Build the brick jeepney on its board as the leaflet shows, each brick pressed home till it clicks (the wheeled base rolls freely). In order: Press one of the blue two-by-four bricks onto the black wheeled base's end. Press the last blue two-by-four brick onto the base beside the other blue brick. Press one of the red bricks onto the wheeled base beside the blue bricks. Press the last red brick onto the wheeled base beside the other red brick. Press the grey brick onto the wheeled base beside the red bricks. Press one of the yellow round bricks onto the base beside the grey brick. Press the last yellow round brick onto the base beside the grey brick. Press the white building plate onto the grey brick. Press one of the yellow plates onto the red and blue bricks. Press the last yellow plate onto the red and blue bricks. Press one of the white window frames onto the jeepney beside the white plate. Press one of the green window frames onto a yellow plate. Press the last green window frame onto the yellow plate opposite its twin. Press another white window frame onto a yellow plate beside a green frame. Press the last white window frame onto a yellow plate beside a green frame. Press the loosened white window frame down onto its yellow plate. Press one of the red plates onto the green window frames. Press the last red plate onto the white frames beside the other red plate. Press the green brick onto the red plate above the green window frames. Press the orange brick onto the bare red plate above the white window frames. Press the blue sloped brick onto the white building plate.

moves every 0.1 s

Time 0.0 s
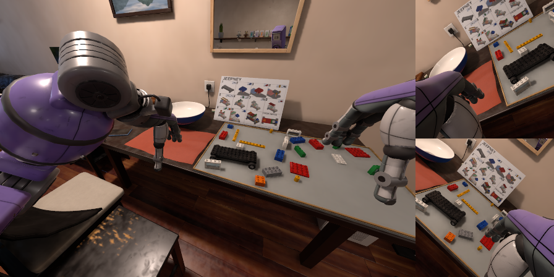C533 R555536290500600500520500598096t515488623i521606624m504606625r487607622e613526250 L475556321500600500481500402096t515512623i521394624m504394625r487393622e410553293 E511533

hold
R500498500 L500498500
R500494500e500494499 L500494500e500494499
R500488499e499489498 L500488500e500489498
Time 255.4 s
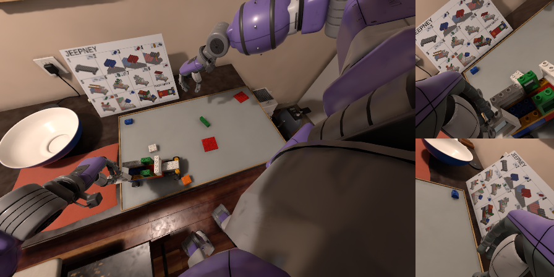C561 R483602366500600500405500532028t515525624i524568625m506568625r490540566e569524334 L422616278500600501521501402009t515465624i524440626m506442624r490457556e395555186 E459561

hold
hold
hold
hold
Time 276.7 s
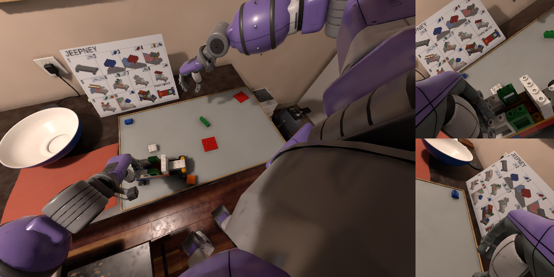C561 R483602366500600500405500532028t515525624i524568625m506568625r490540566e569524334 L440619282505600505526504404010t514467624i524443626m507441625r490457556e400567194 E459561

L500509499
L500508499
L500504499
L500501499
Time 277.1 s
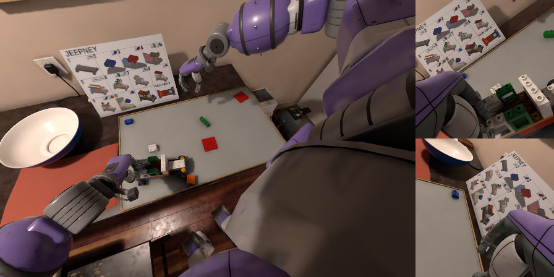C561 R483603366500600500405500532028t515525624i524568625m506568625r490540566e569524334 L440619282504600506526504404010t513467624i521443626m506441624r490457556e400567194 E459561

L500501499
L500501499
hold
hold
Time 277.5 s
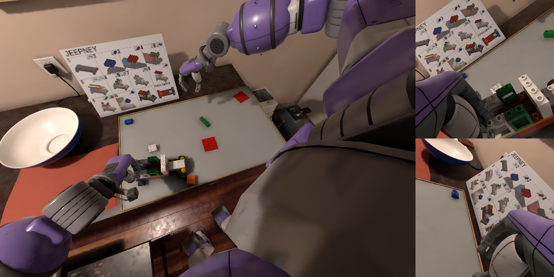C561 R483602366500600500405500532028t515525624i524568625m506568625r490540566e569524334 L440619282505600505526504404010t513467624i521443626m506441625r490457556e400567193 E459561

L500500500
L500498500
L500496500
L500495500
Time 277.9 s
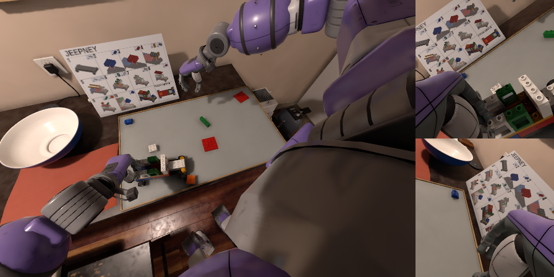C561 R483602366500600500405500532028t515525624i524568625m506568625r490540566e569524334 L440618282505600505526504403010t514467624i521443626m506441625r490457556e400566193 E459561

hold
hold
L500499501
hold
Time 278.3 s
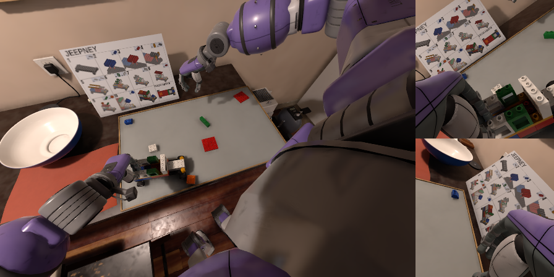C561 R483602366500600500405500532028t515525624i524568625m506568625r490540566e569524334 L440618282505600505526504404010t514467624i521443626m506441625r490457556e400566194 E459561

hold
hold
L500501500t505468486m499513494
L500503500
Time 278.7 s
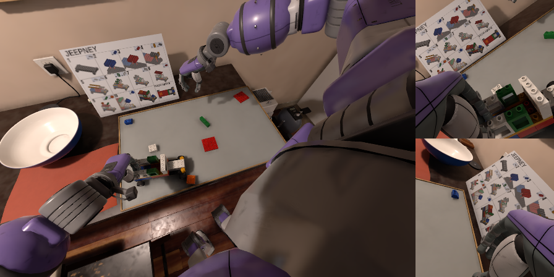C561 R483602366500600500405500532028t515525624i524568625m506568625r490540566e569524334 L440618282505600505526504404010t513467624i521443626m506441625r490457556e400566194 E459561

L500504500
hold
hold
hold
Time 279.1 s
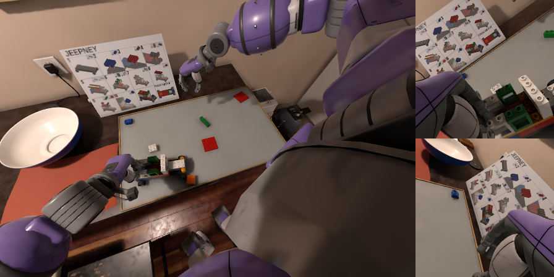C561 R483602366500600500405500532028t515525624i524568625m506568625r490540566e569524334 L440619282505600505526504404010t513467624i521443626m506441625r490457556e400567194 E459561

hold
Lt503483495i500510497m500507497
Lt500499500i500501500m500501500
Lt500501500i500499500m500499500
Lt500501500i499498500m500498500
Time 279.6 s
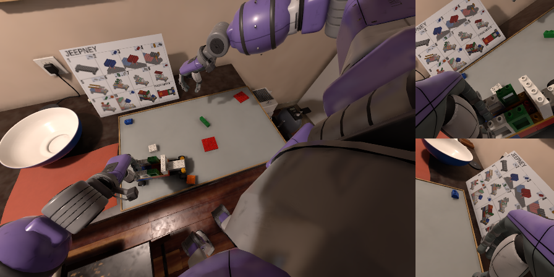C561 R483602366500600500405500532028t515525624i524568625m506568625r490540566e569524334 L440619282505600505526504404013t513469625i521442626m506440625r490457556e400567194 E459561

Lt500501499i499498499m500498499
Lt500501500i499497500m500497500
Lt501507499i500490499m500492500r500501504
Lt502506500i502491500m500490501r500502506
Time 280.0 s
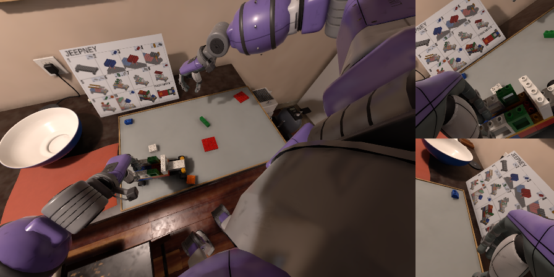C561 R483602366500600500405500532028t515525624i524568625m506568625r490540566e569524334 L440619282505600505526504404020t513472625i520437626m506437625r490457557e400567194 E459561

Lt502503500i503494500m500491501r500503507
Lm500493501r500501505
Lr500500504
Lr500500502
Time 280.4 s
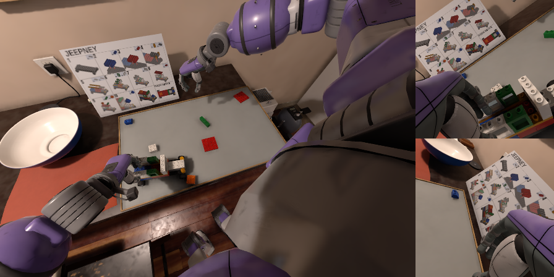C561 R483602366500600500405500532028t515525624i524568625m506568625r490540566e569524334 L440619282505600505526504404031t515475625i523431626m506427626r490460565e400567194 E459561

Lm500499500
Li501500500
Lm500501500
hold
Lm500502500
Lm500503500
Lm500503500
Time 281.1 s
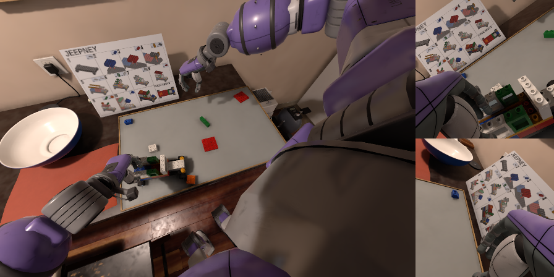C561 R483602366500600500405500532028t515525624i524568625m506568625r490540566e569524334 L440619282505600505526504404029t515475625i524431626m506430626r490460566e400567194 E459561

hold
hold
L500496500m500501500
L500492500
L500486500
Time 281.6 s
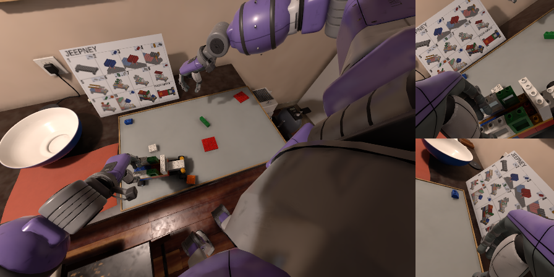C561 R483602366500600500405500532028t515525624i524568625m506568625r490540566e569524334 L440617282505600505526504404028t515475625i524431626m506432625r490460566e400566194 E459561

L500483501
L498488507499502501500e495492509
L497496513499503502500e496494515
L496500518498504502500e498497519
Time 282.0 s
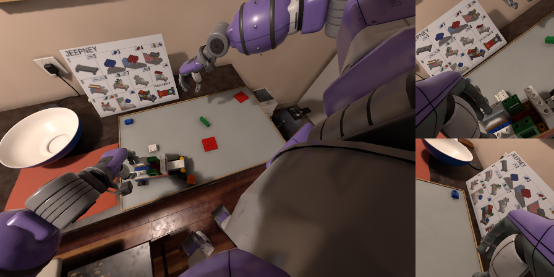C561 R483602366500600500405500532028t515525624i524568625m506568625r490540566e569524334 L439613285503600504524503403028t515475625i524431626m506432625r490460566e398564197 E459561

L496501520497504502500
L495501520498504502500
L496502516498504502500
L498501509
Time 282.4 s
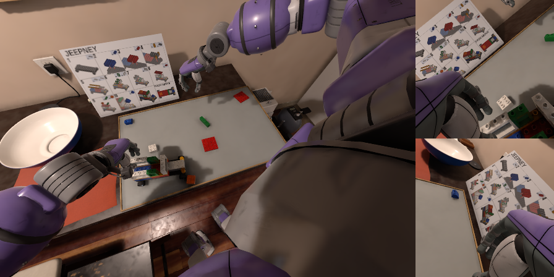C561 R483602366500600500405500532028t515525624i524568625m506568625r490540566e569524334 L437613292500600500518500402028t515475625i524431626m506432625r490460566e398563205 E459561

hold
hold
hold
hold
L500504501
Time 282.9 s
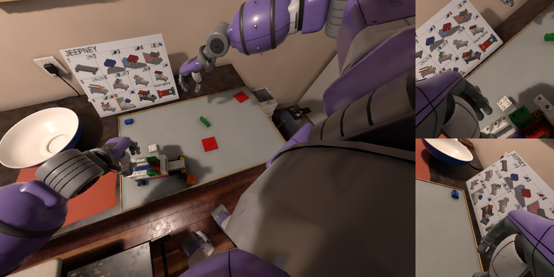C561 R483602366500600500405500532028t515525624i524568625m506568625r490540566e569524334 L437614293500600500517500402028t515475625i524431626m506432625r490460566e399563206 E459561

L500508501
L500510500
L500510500
L500507500
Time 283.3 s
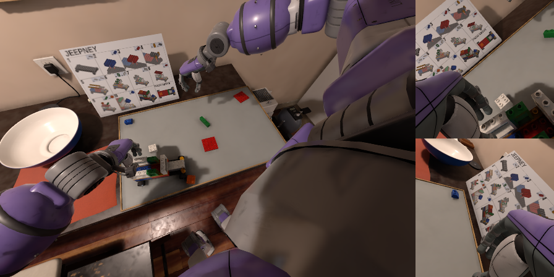C561 R483602366500600500405500532028t515525624i524568625m506568625r490540566e569524334 L437617293500600500517500402028t515475625i524431626m506432625r490460566e399565206 E459561

L500505500
L500503500
hold
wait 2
Lt500494500i500507500m500505500
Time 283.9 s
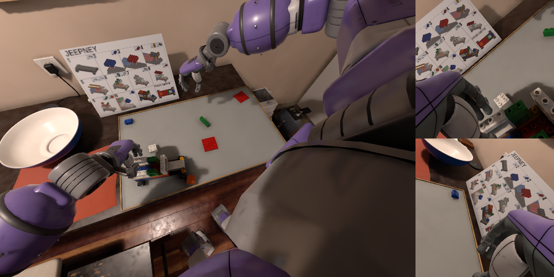C561 R483602366500600500405500532028t515525624i524568625m506568625r490540566e569524334 L437618293500600500517500402028t515475625i524431626m506432625r490460566e400565205 E459561

hold
Lt500494500i500507500m500506500
Lt500495500i500507500m500506500
Lt500495500i500502499m500506500
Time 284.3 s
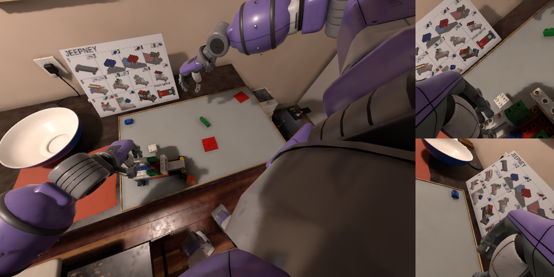C561 R483602366500600500405500532028t515525624i524568625m506568625r490540566e569524334 L437618293500600500517500402014t515468625i524439626m506439626r490460566e400565205 E459561

Lt500497500m500506500
Lt501495498i499505498m500502498
Lt501488496i498509498m500504497r500500498
Lt502482493i498511497m499507495r500500497
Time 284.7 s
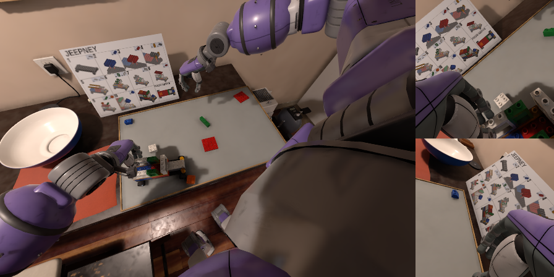C561 R483602366500600500405500532028t515525624i524568625m506568625r490540566e569524334 L437618293500600500517500402012t515467625i524441626m506440625r490460565e400565205 E459561

Lt502482494r500500497
Li498510497m500507497r500500497
Lr500500497
Lm500507497
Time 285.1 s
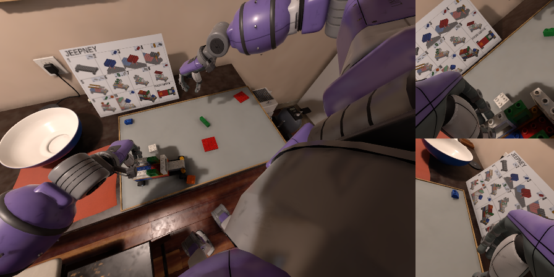C561 R483602366500600500405500532028t515525624i524568625m506568625r490540566e569524334 L437618293500600500518500402011t515467624i523441626m507441625r490460561e400565205 E459561

Lr500499497
hold
hold
L500501500t503475490i498514495m499511495r500499498
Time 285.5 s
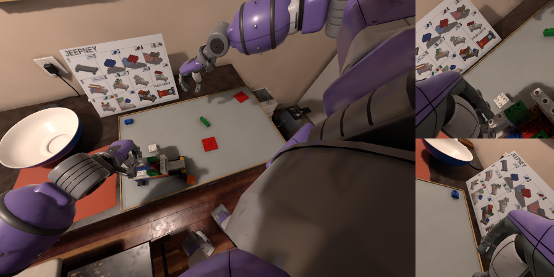C561 R483602366500600500405500532028t515525624i524568625m506568625r490540566e569524334 L437618293500600500518500402011t515467624i523441626m507441625r490459558e400565205 E459561

L500502500t503470487i497517493m499513494
L500504500t503469486
L500506499m499513494r500499499
L500508499
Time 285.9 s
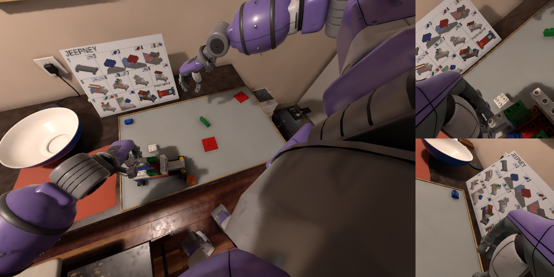C561 R483602366500600500405500532028t515525624i524568625m506568625r490540566e569524334 L437619293500600501517501402009t514466624i523442626m506441625r490458556e400566205 E459561

L500510499
hold
L499508499
L499505499
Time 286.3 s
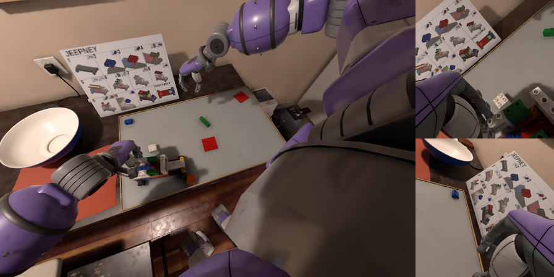C561 R483602366500600500405500532028t515525624i524568625m506568625r490540566e569524334 L437619294500600501517501402009t514466624i523442626m506442625r490457556e400566205 E459561

L499502499
L499501499
hold
hold
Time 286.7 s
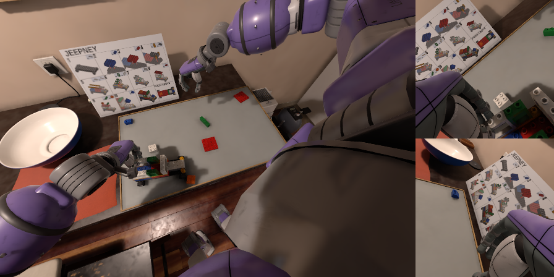C561 R483602366500600500405500532028t515525624i524568625m506568625r490540566e569524334 L437619293500600500518500402010t514466624i523442626m506441625r490457556e400566205 E459561

hold
hold
L500500500500500500500
L500499500
L500497500
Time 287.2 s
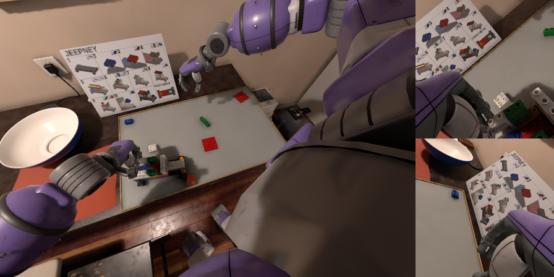C561 R483602366500600500405500532028t515525624i524568625m506568625r490540566e569524334 L437619293500600500518500402010t514466624i523442626m506441625r490457556e400566205 E459561

L500495500t504470487i498518493m499514493
hold
hold
hold
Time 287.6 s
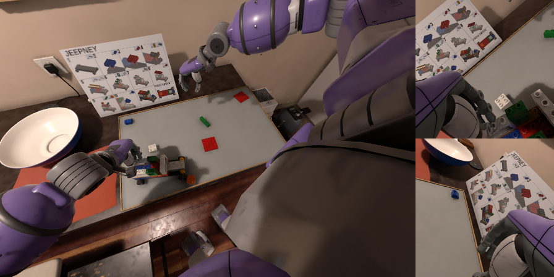C561 R483602366500600500405500532028t515525624i524568625m506568625r490540566e569524334 L437617293500600501518501402000t515458622i524449624m505445623r490457556e400565205 E459561

Lm500511495
hold
Lt503478489
hold
hold
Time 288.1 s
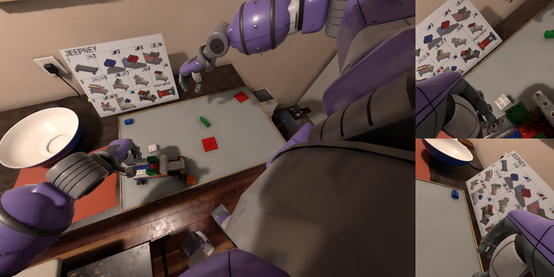C561 R483602366500600500405500532028t515525624i524568625m506568625r490540566e569524334 L437617294500600501518501402000t516458622i525449624m506446623r490457556e400565205 E459561

L500500500t502481491i497508496m499508496r500500501
L500497500t501495497i498499499m499499499r500501504
L500494501t499511501i499487501m500489501r500500506
L500492502t499518503i500485502m500486502r500502508
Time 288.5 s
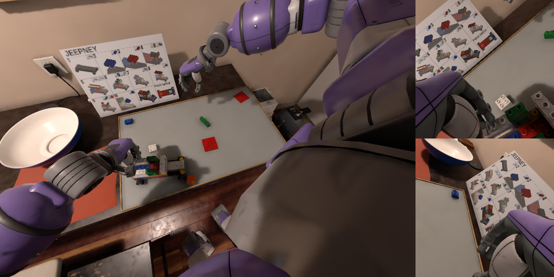C561 R483602366500600500405500532028t515525624i524568625m506568625r490540566e570524334 L437616294500600500518500402000t516458621i523445624m506443623r490458560e399565206 E459561

L500494501t499519503i500486502m501488502r500502506
L500496499t500510502
Li500497500
L500500499r500500501
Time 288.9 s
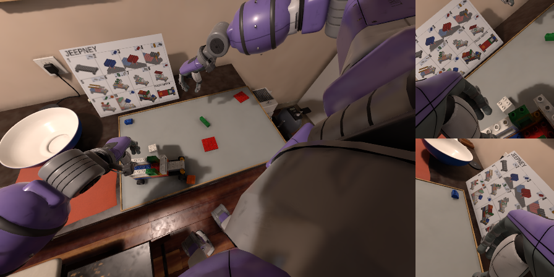C561 R483602366500600500405500532028t515525624i524568625m506568625r490540566e569524334 L437614294500600500518500402030t515476625i523431626m507431625r490460566e399564206 E459561

L500500499t500499500
hold
hold
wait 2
L500503500500503500500e498496500
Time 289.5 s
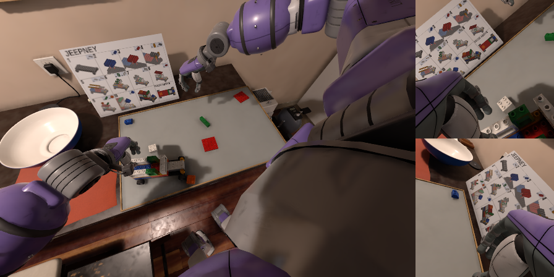C561 R483602366500600500405500532028t515525624i524568625m506568625r490540566e569524334 L437614293500600500517500401029t515475625i524431626m507431625r490460566e399564206 E459561

L500506500500505500500
L499508500
L500511499499501500500
L500510499
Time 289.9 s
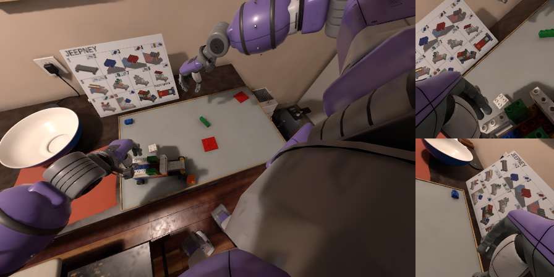C561 R483602366500600500405500532028t515525624i524568625m506568625r490540566e569524334 L437618293500600499513499401029t515475625i524431626m507431625r490460566e399564205 E459561

L500507500
hold
hold
hold
Lt500494500i500505500m500505500
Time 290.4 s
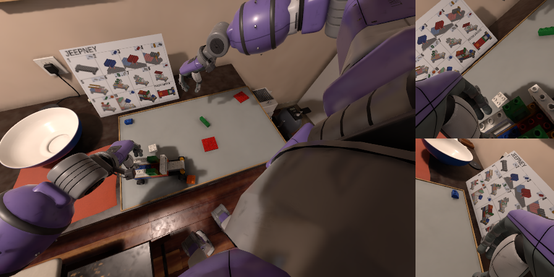C561 R483602366500600500405500532028t515525624i524568625m506568625r490540566e569524334 L437619293500600500513500401029t515475625i524431626m507431625r490460566e399565205 E459561

hold
Lt500494500i500506500m500505500
Lt500495500i500506500m500506500
Lt500495500i500506500m500505500
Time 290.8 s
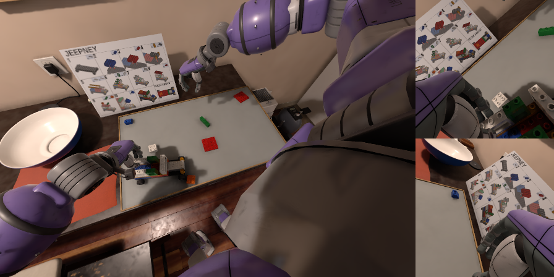C561 R483602366500600500405500532028t515525624i524568625m506568625r490540566e569524334 L437619293500600500513500401014t515468625i524439626m507438626r490460566e399565205 E459561

Lt500495500i500506500m500506500
Lt500496499i500503499m499502499
Lt501489496i499505497m499504497r500500498
Lt502483493i498507496m499507496r500500497
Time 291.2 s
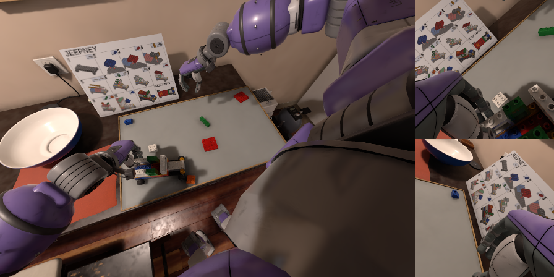C561 R483602366500600500405500532028t515525624i524568625m506568625r490540566e569524334 L437619293500600500513500401012t515467625i524440625m506440625r490460565e399565205 E459561

Lt502482493i498509497r500500497
Lm500508497r500500497
L500499502r500500497
L500499503t501484495r500500497
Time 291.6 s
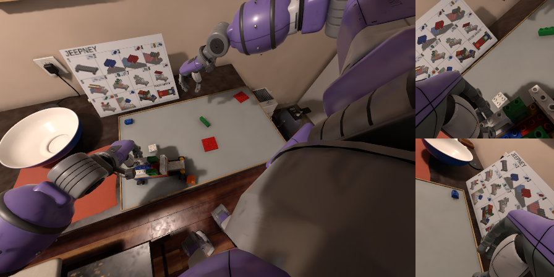C561 R483602366500600500405500532028t515525624i524568625m506568625r490540566e569524334 L437619294500600500513500401011t515465624i524440626m507440625r490460561e399565205 E459561

Lr500500497
L500499501
Lr500499497
hold
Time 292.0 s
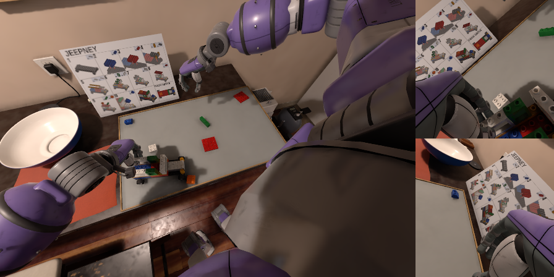C561 R483602366500600500405500532028t515525624i524568625m506568625r490540566e569524334 L437619294500600500513500401011t515466624i524440626m507440625r490459558e399565206 E459561

hold
Lr500499499
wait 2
L500501501t503476490i498513495m499512494r500499500
L500501502t504471487i498515494m499514493
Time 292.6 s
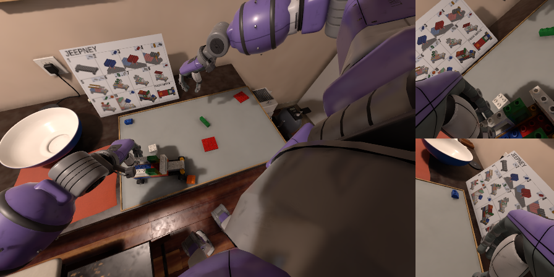C561 R483602366500600500405500532028t515525624i524568625m506568625r490540566e569524334 L437619294500600500513500401010t515465624i524440625m507440625r490457556e399565206 E459561

L500501501t504470487i497516494m499515493
L499502501r500500499
L499504500
L500506500
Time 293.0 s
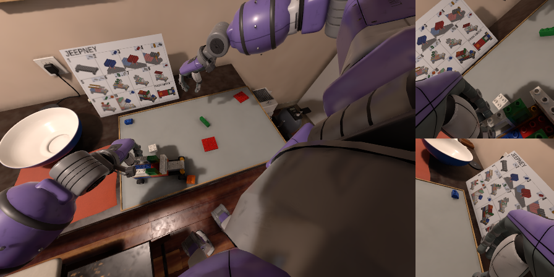C561 R483602366500600500405500532028t515525624i524568625m506568625r490540566e569524334 L436619295500600500513500401010t515465624i523441625m508440625r490457556e399565207 E459561

L500508499500500500500
L500509499
L499509499
L499508499
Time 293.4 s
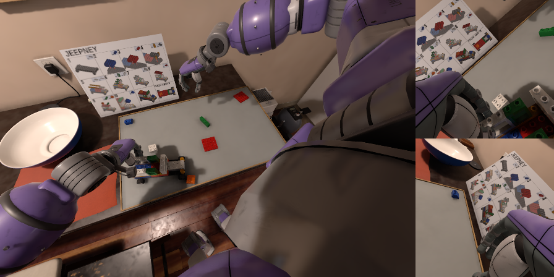C561 R483602366500600500405500532028t515525624i524568625m506568625r490540566e569524334 L437620295500600501513501401010t515466624i523441625m508441624r490457555e400566206 E459561

L499504499
L499501499
hold
hold
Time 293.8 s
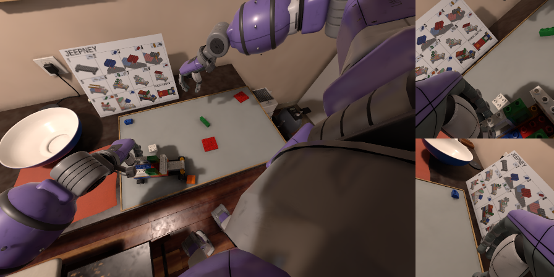C561 R483602366500600500405500532028t515525624i524568625m506568625r490540566e569524334 L437620295500600500513500401010t515466624i523441625m508441625r490457555e400565206 E459561

L500502499
hold
hold
L500501499
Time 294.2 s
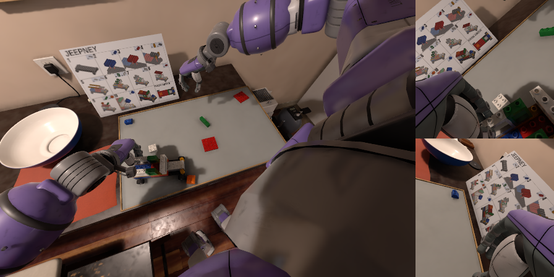C561 R483602366500600500405500532028t515525624i524568625m506568625r490540566e569524334 L437620295500600500513500401010t515466624i523441625m508441625r490457555e400565206 E459561

L500500499
L500499499
L500497499
hold
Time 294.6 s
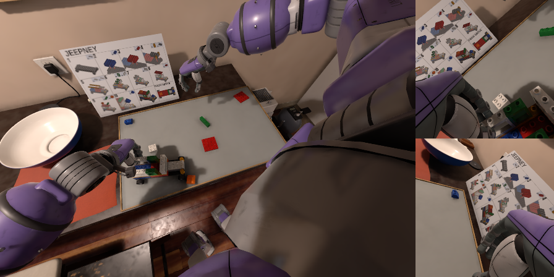C561 R483602366500600500405500532028t515525624i524568625m506568625r490540566e569524334 L437619294500600500513500401010t515466624i523441625m508441625r490457555e400565206 E459561

hold
hold
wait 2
L500501500
L500502500
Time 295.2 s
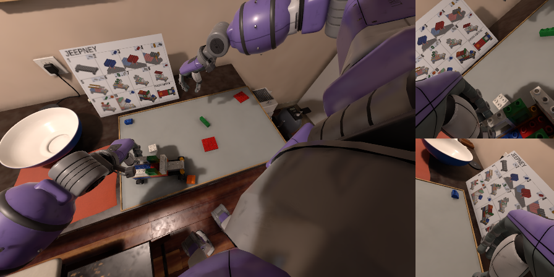C561 R483602366500600500405500532028t515525624i524568625m506568625r490540566e569524334 L436619295500600500513500401010t515466624i523441625m508441625r490457555e400565206 E459561

L500503500
hold
L500501500
hold
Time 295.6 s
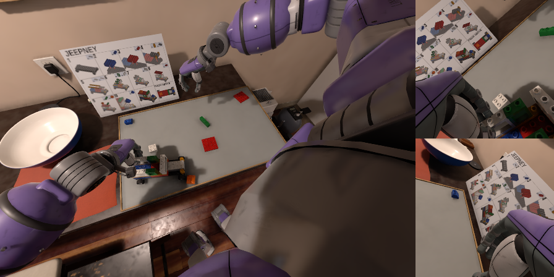C561 R483602366500600500405500532028t515525624i524568625m506568625r490540566e569524334 L437620295500600500513500401010t515466624i523441625m508441625r490457555e400565206 E459561

hold
hold
Lt502484494i499508497m498507497
Lt500501500i500501500m500501500
Li500499500m500499500
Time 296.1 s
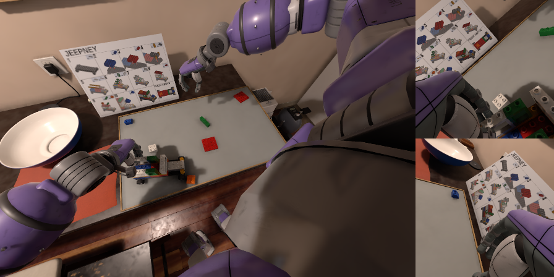C561 R483602366500600500405500532028t515525624i524568625m506568625r490540566e569524334 L436620295500600500513500401012t515468624i523440626m507440625r490457555e400565206 E459561

Lt500501500i500498500m501498500
Lt500501500i500498500m500498500
Lt500502500i500497500m500497500
Lt500506500i500494500m500494500r500501504
Lt500505500i500495500m499496500r500503506
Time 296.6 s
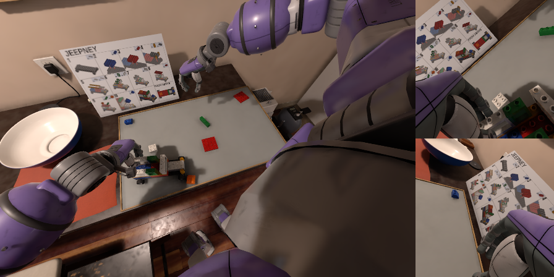C561 R483602366500600500405500532028t515525624i524568625m506568625r490540566e569524334 L437620295500600500513500401019t515470625i523436626m508436625r490458556e400565206 E459561

Lr500503507
Li501499500r500501506
Lr500500504
Lr500499503
